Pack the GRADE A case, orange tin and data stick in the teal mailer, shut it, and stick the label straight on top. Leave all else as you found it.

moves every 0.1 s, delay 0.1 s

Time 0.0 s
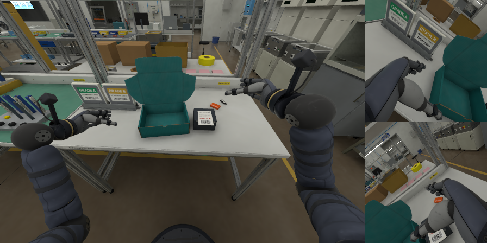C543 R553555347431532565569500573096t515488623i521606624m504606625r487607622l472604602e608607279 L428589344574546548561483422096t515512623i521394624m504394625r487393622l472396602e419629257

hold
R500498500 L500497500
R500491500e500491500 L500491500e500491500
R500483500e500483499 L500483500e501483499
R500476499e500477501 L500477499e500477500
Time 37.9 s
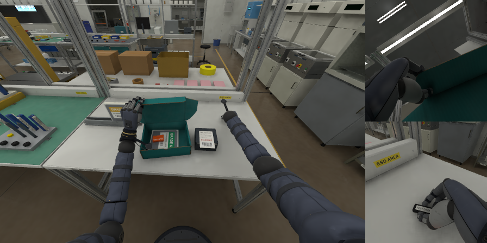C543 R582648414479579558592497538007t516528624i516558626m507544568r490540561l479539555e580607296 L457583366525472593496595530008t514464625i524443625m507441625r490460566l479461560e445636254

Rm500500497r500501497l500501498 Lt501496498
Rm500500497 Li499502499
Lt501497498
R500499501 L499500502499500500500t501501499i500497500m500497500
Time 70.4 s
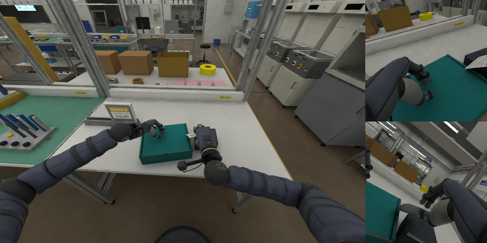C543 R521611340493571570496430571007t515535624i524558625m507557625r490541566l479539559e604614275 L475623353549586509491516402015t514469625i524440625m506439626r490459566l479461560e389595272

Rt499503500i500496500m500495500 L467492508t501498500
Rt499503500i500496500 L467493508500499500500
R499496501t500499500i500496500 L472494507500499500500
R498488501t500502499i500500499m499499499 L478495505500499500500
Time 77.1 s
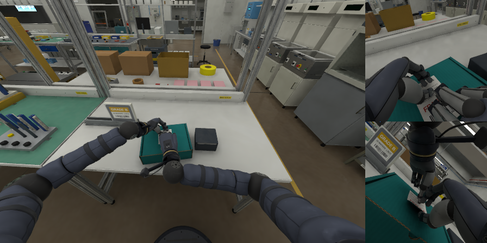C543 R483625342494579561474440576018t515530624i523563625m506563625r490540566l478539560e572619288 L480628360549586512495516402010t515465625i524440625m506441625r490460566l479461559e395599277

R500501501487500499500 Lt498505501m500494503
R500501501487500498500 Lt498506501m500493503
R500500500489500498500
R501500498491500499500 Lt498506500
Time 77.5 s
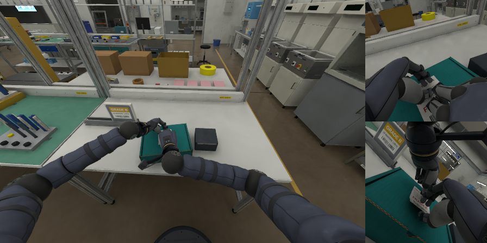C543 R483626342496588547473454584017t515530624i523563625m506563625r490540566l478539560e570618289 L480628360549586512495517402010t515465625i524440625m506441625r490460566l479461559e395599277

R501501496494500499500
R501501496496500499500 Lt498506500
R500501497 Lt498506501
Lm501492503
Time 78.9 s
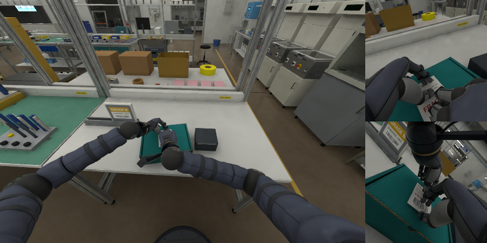C543 R484626339497592540472461588017t515530624i523563625m506563625r490540566l478539560e569618290 L480627360549586512495516402013t515466625i524440625m507437626r490460566l479461559e395598277

R518488495 L500507500t498506501m499498500
R532483497 L500499499499501500500m499499500
R543481502 L500492496
R548480504e544488497 L502491483500501500500m500502500
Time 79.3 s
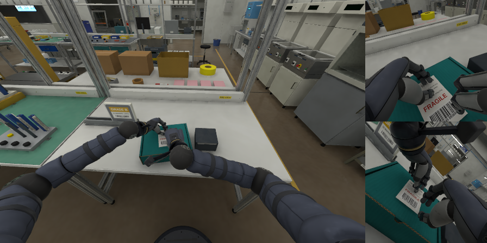C543 R493620338497592540472461588017t515530624i523563625m506563625r490540566l478539560e575616290 L480627359550586510494515401017t514470625i524440625m506436626r490460566l479461559e395598276

R549479504e546485495 L505494469t501498499m500503499
R550479503e546483492 L504502466t501496499m501503499
R549479504e546482489 L503507474t501495499
R548480505e545479486 L502512486
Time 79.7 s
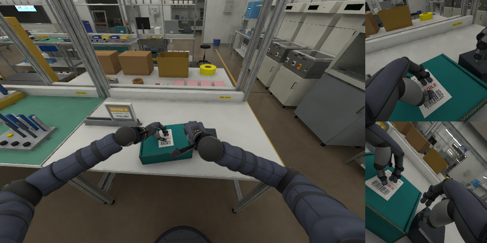C543 R515611339497592540472461588017t515530624i523563625m506563625r490540566l478539560e594610287 L482625348550586511493516401015t514469625i524440625m506439626r490460566l479461559e391598272

R546481505 L501513496
R537485503 L501508500
R525490502 L500507500
R512496503 L500507500t499501500m499501500
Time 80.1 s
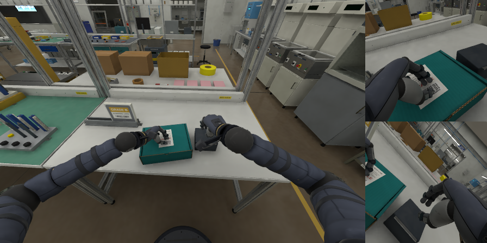C543 R532604341497592540472461588017t515530624i523563625m506563625r490540566l478539560e611602281 L482628346550586511493517402011t516466624i524440625m507439625r490460566l479461559e391600270

R504499503 Lt499502500
hold
hold
R504498499497500500500t500495500i500505500m500505500 L499498500t499507501i500495500m499497501
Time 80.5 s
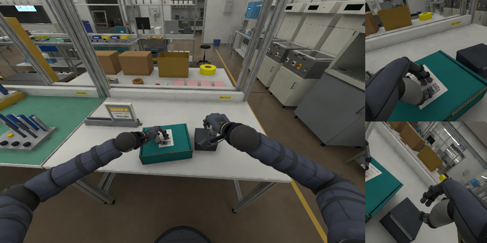C543 R534603341497592540472461588017t515530624i523563625m506563625r490540566l478539560e614600279 L482628346550586511493517402012t515466624i524440625m506439625r490460566l479461559e391600269

R508495497493500499500t500487500i500513500m500513500 L497488499t499518500i500487500m499486500
R512492496491500499500t500479500i500521500m500521500 L489475495t500524500i500479500m499476500
R514490495490500498500t500478500i500522500m500521500 L479469489t500524500i500475500m500475500
R514489493490500498500 L468471483m501484500
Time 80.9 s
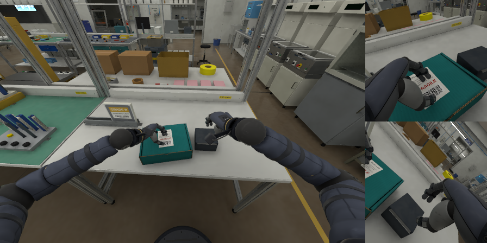C543 R538601339498595530472471591048t515516625i523579625m507579626r490540566l478539560e616597280 L479621344550586510493516401047t515485624i524424626m505422626r490460566l479461559e389598269

R513490493489500498500m500507500 L462476479
R514490494489500499500 L461479479
R514490495489500499500 L464481481t501500500
R513492495491500499500 L472485485
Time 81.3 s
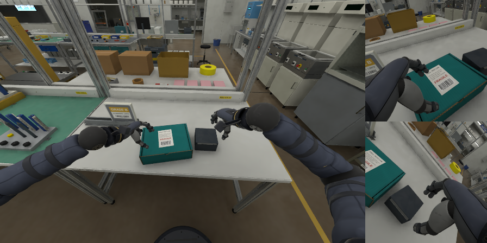C543 R544597336500599515471486595070t515504624i523589625m507589626r490540566l478539560e619591282 L463611336550586511493516401071t514496625i524411625m506411625r490460566l479461559e377586258

R510494496493500499500 L481490490
R506497498496500499500 L491494495
L497498499
hold
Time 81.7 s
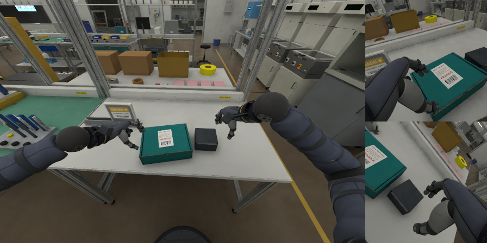C543 R548595334501600506471495595070t515504624i523589625m507589626r490540566l478539560e620588282 L456607332550586510493516401070t515496625i524411625m506411625r490460566l479461559e371577249

hold
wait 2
R499500499
R499499499
hold
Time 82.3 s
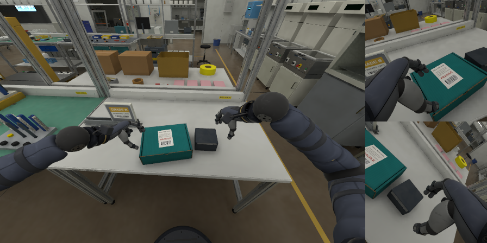C543 R547595334501600506471494595070t515504624i523589625m507589626r490540566l478539560e620588282 L456607332550586510493516401070t515496625i524411625m506411625r490460566l479461559e371577249

hold
hold
hold
hold
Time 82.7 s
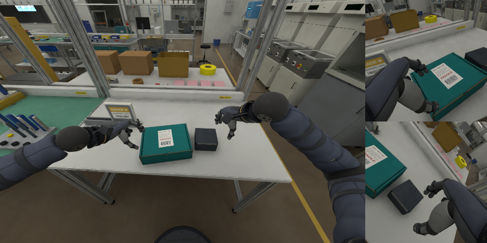C543 R547595334501600506471494595070t515504624i523589625m507589626r490540566l478539560e619588283 L456607332550586510493516401070t515496625i524411625m506411625r490460566l479461559e371577249

hold
hold
hold
hold
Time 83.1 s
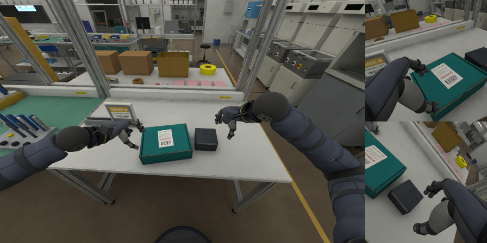C543 R547595334501600506471494595070t515504624i523589625m507589626r490540566l478539560e619588283 L456607332550586510493516401070t515496625i524411625m506411625r490460566l479461559e371577249

done
